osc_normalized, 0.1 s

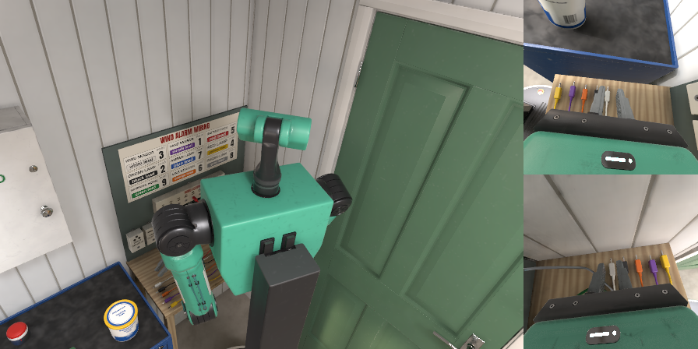R 612 -270 61, 23 -64 -74, -93 -36 2, 22. L 408 286 99, -15 65 -74, 96 27 4, 22. Base. Camera -586 339 1342, 72 -36 -59, -39 -92 9

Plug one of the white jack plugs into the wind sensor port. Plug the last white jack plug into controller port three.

[0.003, -0.005, -0.021, 0.002, 0.004, -0.003, 0.61, -0.002, 0.012, -0.081, 0.000, 0.011, 0.032, 0.61, 0.000, 0.000, 0.000]
